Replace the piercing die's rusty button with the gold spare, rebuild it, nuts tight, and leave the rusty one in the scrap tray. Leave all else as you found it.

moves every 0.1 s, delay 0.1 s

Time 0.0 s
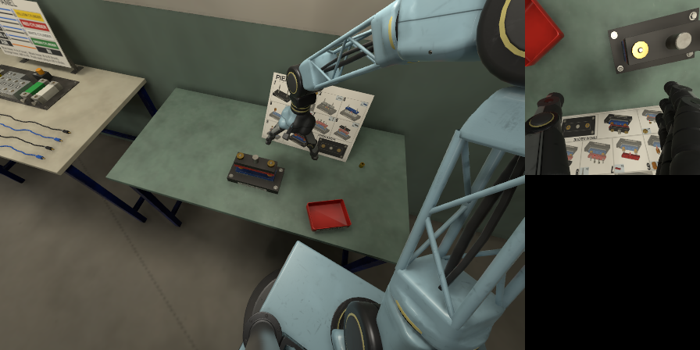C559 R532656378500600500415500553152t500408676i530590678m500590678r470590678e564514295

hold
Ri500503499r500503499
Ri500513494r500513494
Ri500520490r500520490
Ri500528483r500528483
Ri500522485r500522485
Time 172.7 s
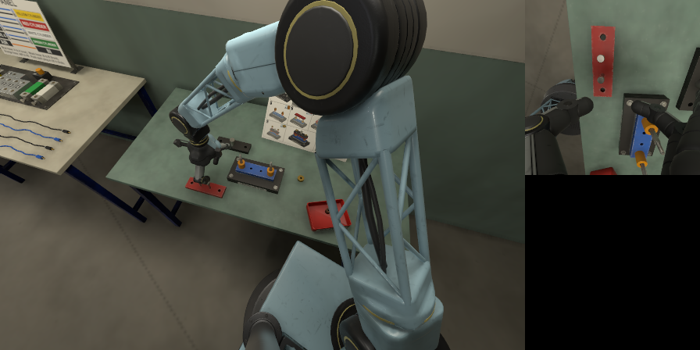C559 R452675359501600499529500596058t500459665i530625657m500540667r470624657e522531308

R479531493
R486521495
R493510498
R498502499
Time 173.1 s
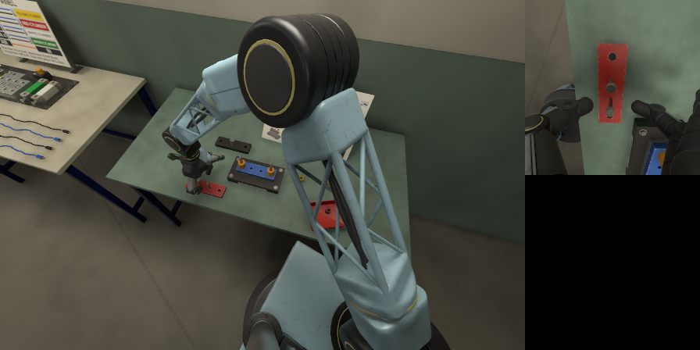C559 R442689357501600499529500596058t500459665i530625657m500540667r470624657e512540312

hold
hold
R500509500
R500518500
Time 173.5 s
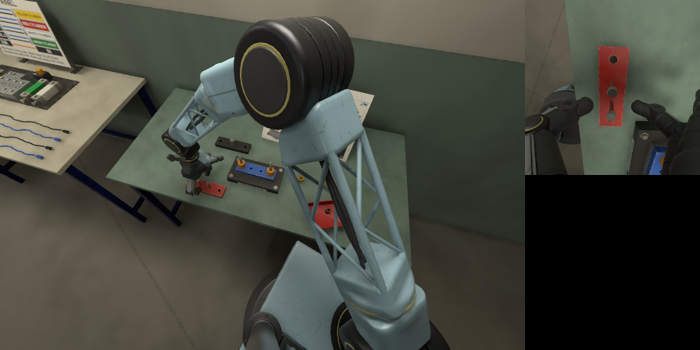C559 R442689357500600500529500596058t500459665i530625657m500540667r470624657e512540312

R500524500e494514510
R500524500
R501520500
R500513500t500502497m500498497
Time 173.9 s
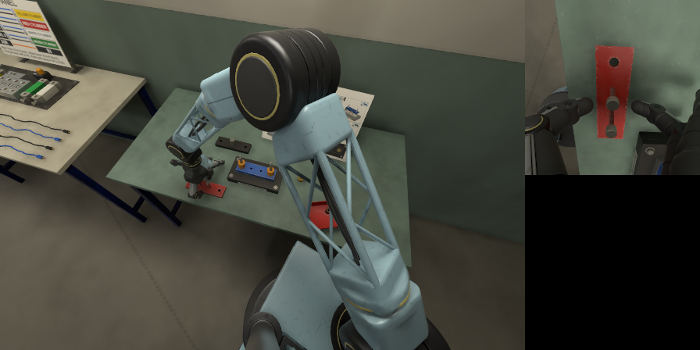C559 R442700356500600500529500596058t500459665i530625657m500540667r470624657e508546317

R501507500t500505493m500494493
R501506500
Rm500495496
R501501500t500503502i500499501m500495499r500499501
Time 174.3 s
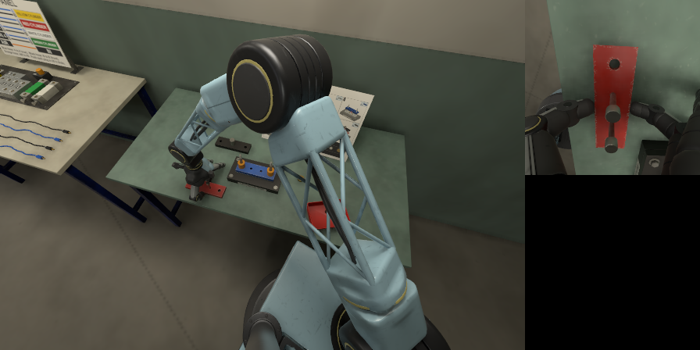C559 R442702356500600499529501596049t500462658i530625657m500535661r470624657e508548317

Rt500510502i500494505m500483495r500496504
Rt500518499i500493506m500472489r500493506
Rt500521496i500492506m500469485r500492506
Rt500521494i500492506m500467482r500492506
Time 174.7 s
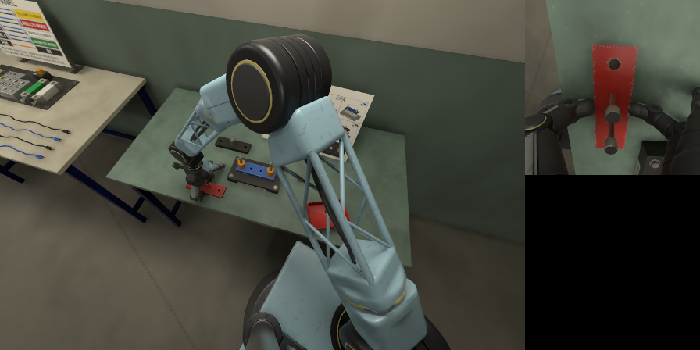C559 R441702356500600500529500596046t500463660i530620661m500533661r470621660e508548317

Rt500522488i500492506r500492506
R501500501i500492506r500492505
R501496500r500492505
R500488499i500492505r500492505
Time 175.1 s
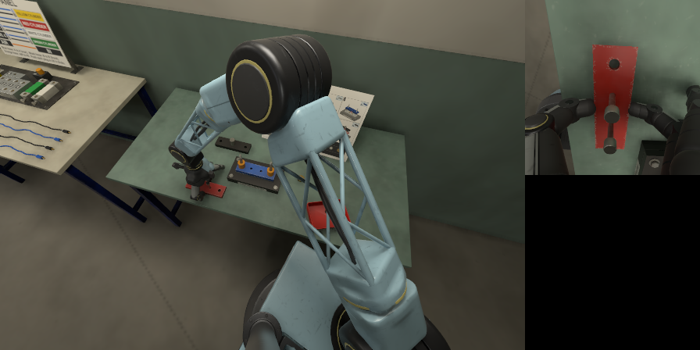C559 R442702357500600501529499596045t500464660i530615665m500532661r470614665e507547316

R500480499i500492505r500492505
R500472500i500492505r500492505
R502464500i500492505r500492505
R509457503i500492505r500492504
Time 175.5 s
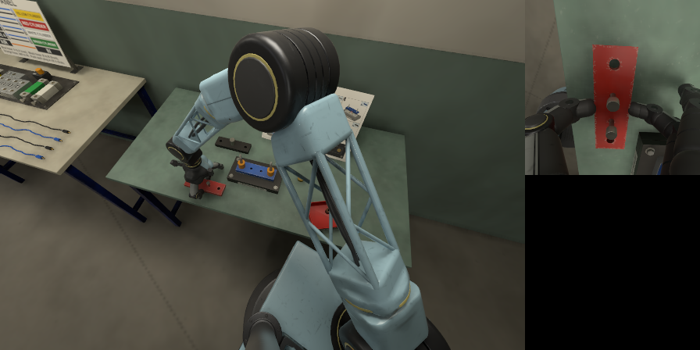C559 R442694356500600500529500596045t500464660i530605671m500532661r470605671e511541313

R518453505i500494503r500492504
R526452507
R531452509
R534453509i500497501r500498501e535475487
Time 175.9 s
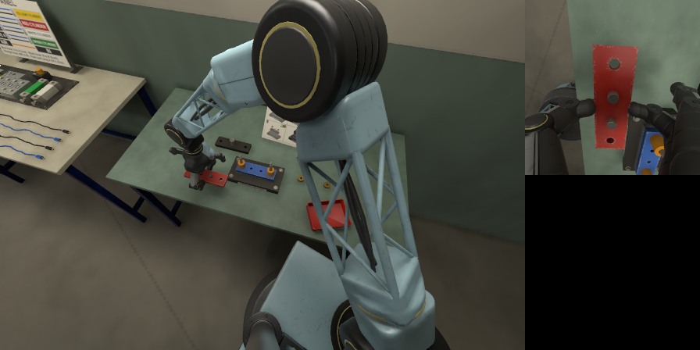C559 R450676359500600500529500596045t500464660i530598675m500532661r470596675e523530307

R536456510
R542463512
R547471512
R551479513
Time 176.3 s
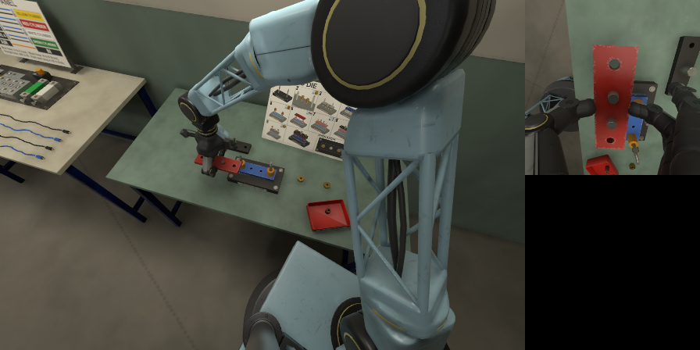C559 R467660363500600500529500596045t500464660i530595676m500532661r470595676e537521301

R551485514
R544490512
R535495509
R527507507
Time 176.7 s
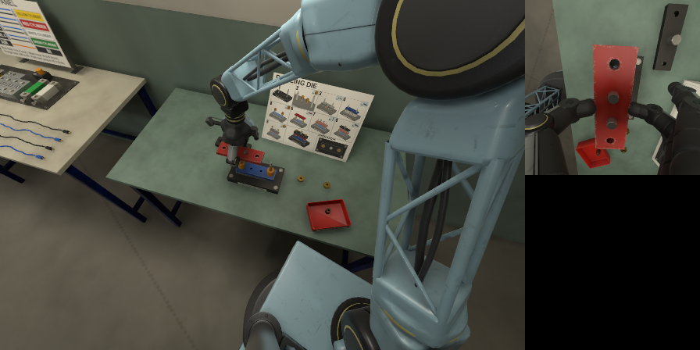C559 R486655368500600500529500596045t500464660i530595676m500532661r470595676e547517298

R522518506
R517522504
R512517503
R506507501
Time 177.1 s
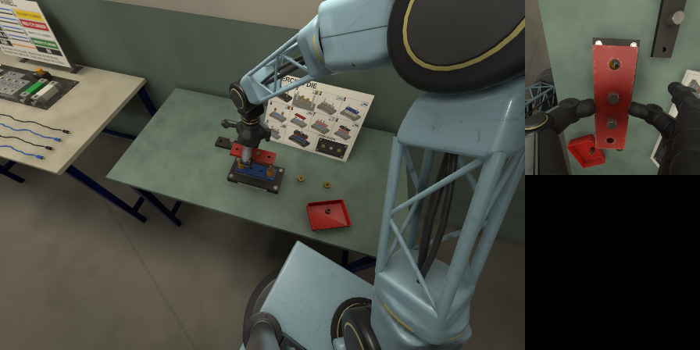C559 R494663370500600499529500596045t500464660i530595676m500532661r470595676e549519301

hold
hold
R500496499
hold
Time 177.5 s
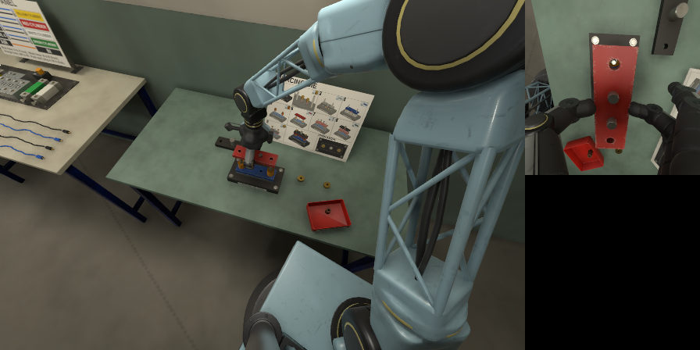C559 R496665371500600500529500596045t500464660i530595676m500532661r470595676e549520303

hold
R500498499501500500500
R500501499502500499500
R501506499502500499500
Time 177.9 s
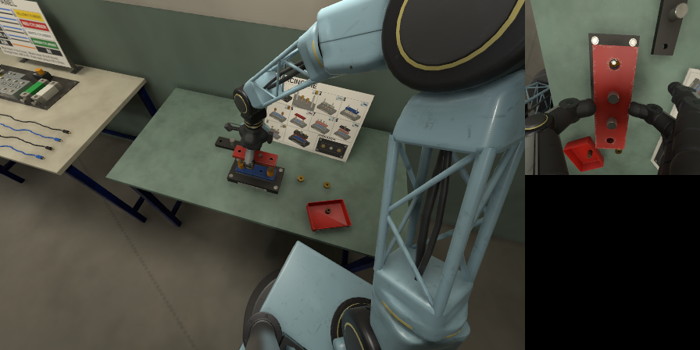C559 R496666371500600501529499596045t500464660i530595676m500532661r470595676e548520303

R501511499
R500514500
R500515500t500521488i500499500m500467483
R500516499
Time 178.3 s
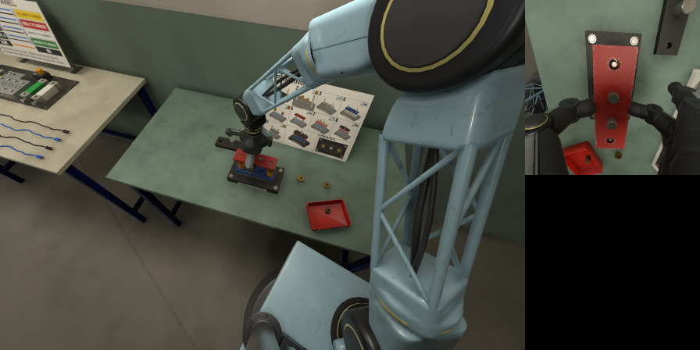C559 R496673371501600502529498596045t500464659i530595676m500532661r470595676e546522306

R501517499
R500515499
R500511499
R500504499
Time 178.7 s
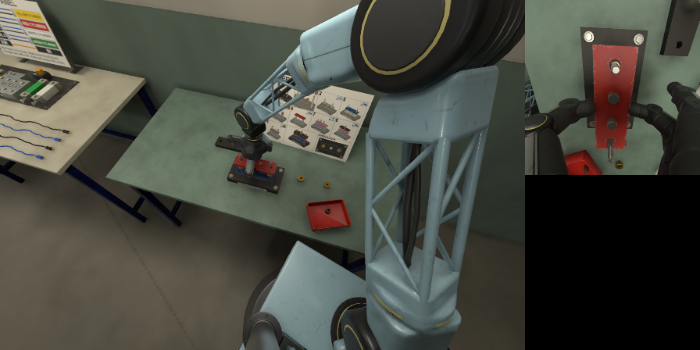C559 R496681371501600502529498596045t500465659i530594676m500533661r470595676e544526310

hold
hold
R501501500499500501500t500516493m500474489
R501501500498500501500t500506498m500490497
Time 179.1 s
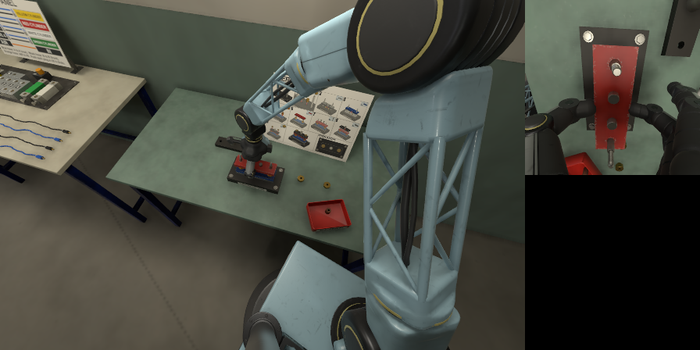C559 R496681371501600502529498596045t500465658i530594676m500533661r470595676e544526311

Rt500500501m500500501
hold
R500499499t500500501m500501500
R500497500t500500502
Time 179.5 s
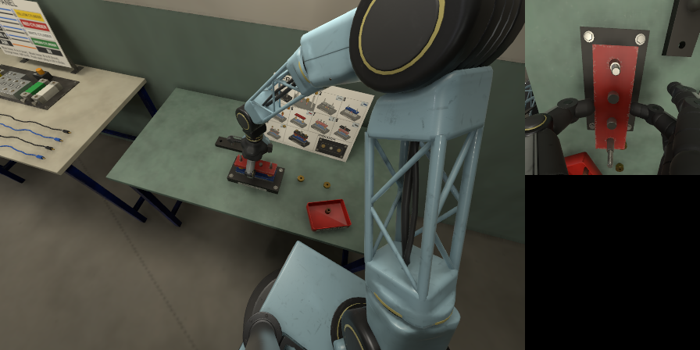C559 R496681371500600501529499596048t500463660i530594676m500534662r470595676e545526311

R500489500t500498506i500502499m500502500r500502499
R500480501t500498506i500504498m500502501r500504498
R498471505t500497505i500512494m500506506r500512494
R493467511t500499501i500520489m500504505r500519489e508493492
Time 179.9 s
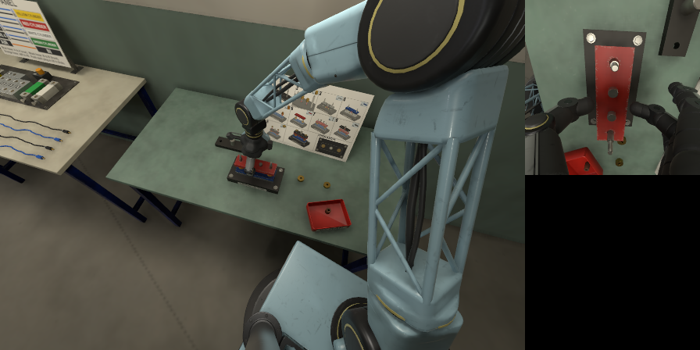C559 R495673372500600501529499596055t500460666i530599674m500538664r470600674e546523307

R486470521t500500498i500520488m500502503r500519488e503501501
R480476531t500500498i500516489m500499501r500515490
R474486538i500510492m500499500r500510492
R472494540i500507495r500506495
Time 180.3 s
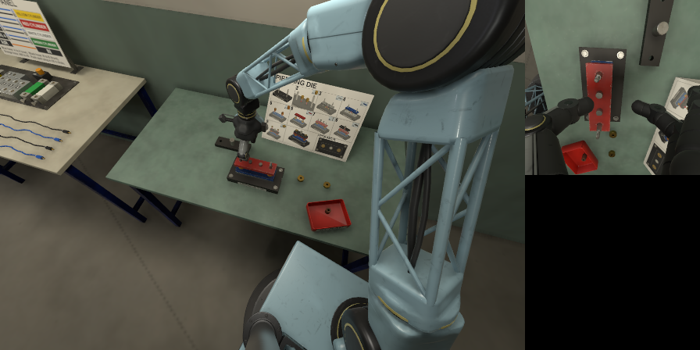C559 R487663384500600500529500596057t500459665i530620661m500540667r470622660e545526311

R476501536
R479506530i500502498
R483515526r500505496
R484526525i500502498
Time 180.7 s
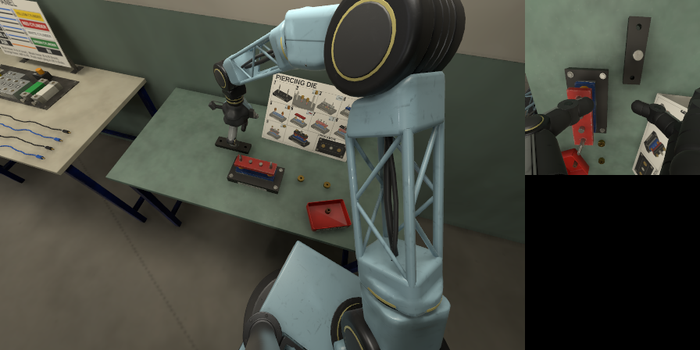C559 R479664397500600500529500596057t500459665i530623659m500539667r470621661e540534318

R484534525i500504496
R483537526
R483537525
R485536523
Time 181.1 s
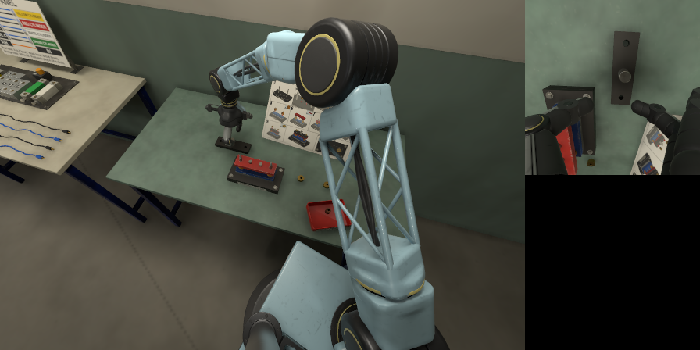C559 R471680409501600499529501596057t500459665i530622659m500539667r470625657e531552331

R489528516
R493519510501500501500
R497509505
hold
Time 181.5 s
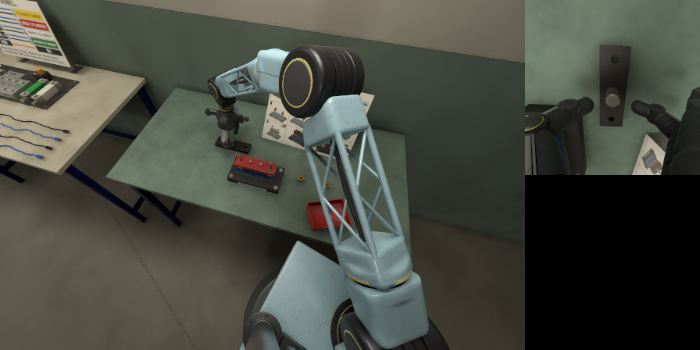C559 R467689414500600499529501596057t500459665i530622659m500539667r470625657e527561336

hold
hold
hold
hold
R500509499
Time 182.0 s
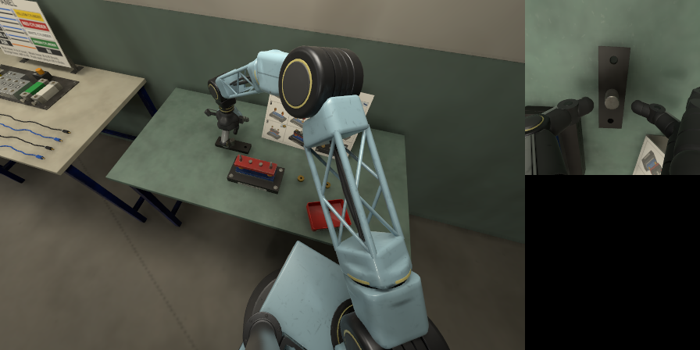C559 R467689414500600500529500596057t500459665i530622659m500539667r470625657e528561336

R500518499
R500525500
R500524500e500515509
R500520500e500512507
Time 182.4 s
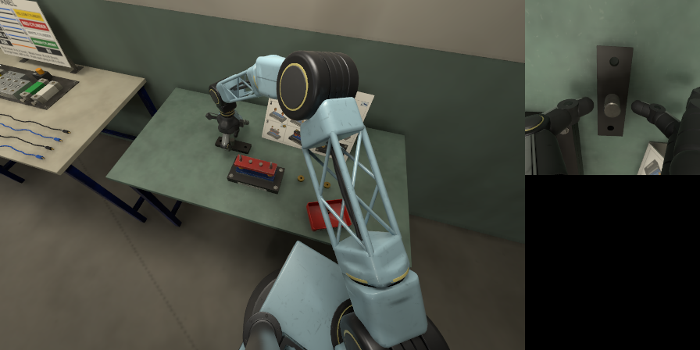C559 R467697414500600500529500596057t500459665i530622659m500539667r470625657e527566339

R500514500t500502497i500503498m500498497
R500508499t500505493m500495493
Rm500494494
R501505501m500495497
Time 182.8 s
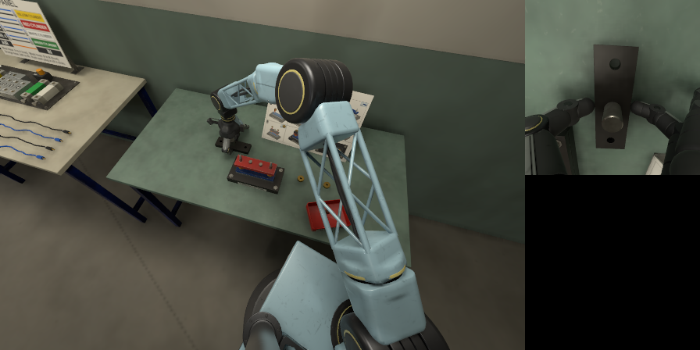C559 R467702414500600500529500596053t500461661i530623658m500537664r470625657e526568340

Rt500503501m500495499r500499501
Rt500509502i500495505m500483495r500496504
Rt500518499i500493506m500472489r500493506
Rt500521496i500493506m500469485r500491507
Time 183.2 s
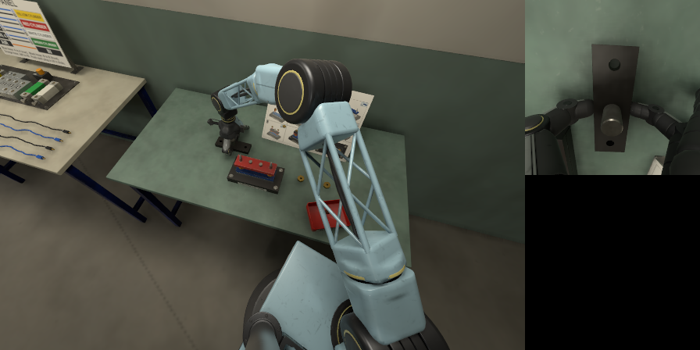C559 R467703414500600500529500596046t500463659i530623659m500533660r470623659e526568340

Rt500521494i500492506m500467482r500490507
Rt500521488i500492506r500492506
R500501500i500492506m500468483r500492506
R500498499i500492506
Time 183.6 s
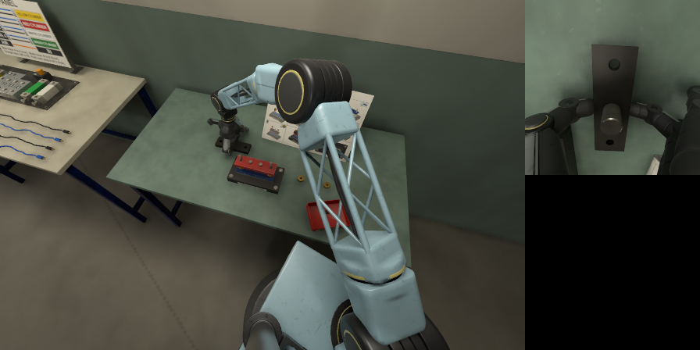C559 R467702414500600501529499596045t500464659i530616664m500532661r470615665e526568339

R500490498
R501481497i500492505
R504467493i500492505m500467482r500496503
R509456488i500494504
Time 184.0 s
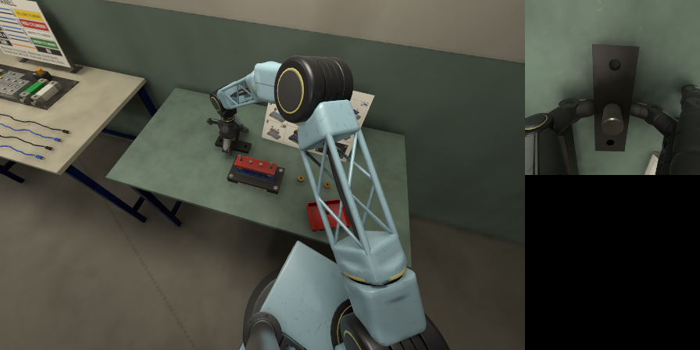C559 R468699413500600501529499596045t500464659i530608670m500533661r470607671e527563337

R513446482i500493504r500501499
R515447478
R515449477i500498501
R515453476i500498501r500497501
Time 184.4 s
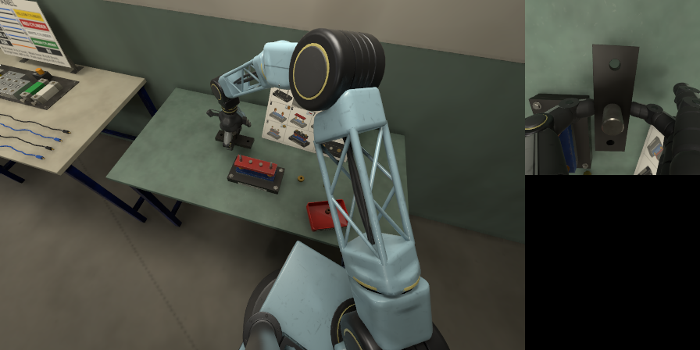C559 R473680405500600501529499596045t500465659i530601674m500533661r470607671e534546327

R515456478r500496502
R515463478r500495503
R517474475r500494503e516477480
R521485469
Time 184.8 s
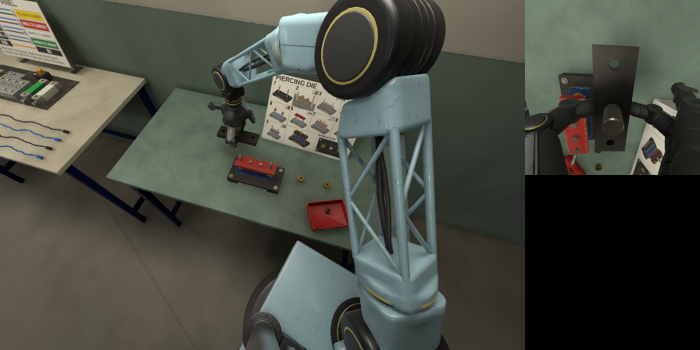C559 R479664396500600501529499596045t500465659i530600675m500533661r470603673e541533317

R526492463
R527495459i500499500r500497501
R526497460
R523499466i500498500r500497501
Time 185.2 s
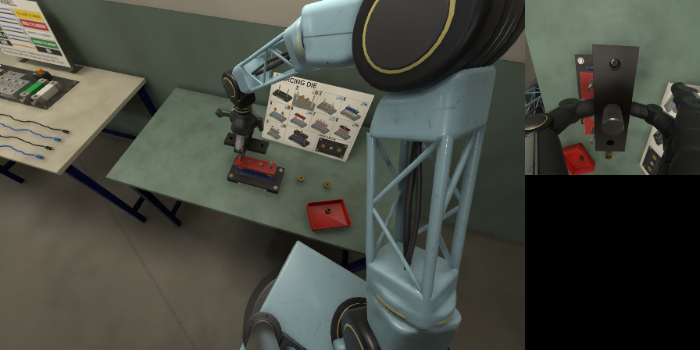C559 R488663382500600501529499596045t500465659i530599675m500533661r470598675e546525309

R516501477i500497501
R509503486
hold
hold
